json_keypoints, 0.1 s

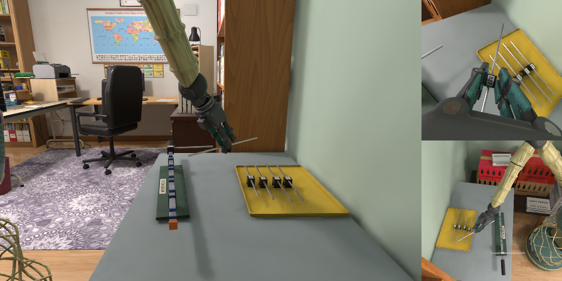R 830 -254 158, 60 8 -80, 15 -99 1, 23. Camera 310 -981 383, 52 82 -25, 85 -53 0
{"arm": {"points": [757.9, -264.4, 253.7, 826.3, -232.9, 157.8, 832.7, -275.5, 158.1]}}

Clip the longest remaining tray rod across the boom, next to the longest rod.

{"arm": {"points": [710.3, -206.6, 253.9, 782.4, -200.3, 157.6, 781.3, -220.5, 157.7]}}
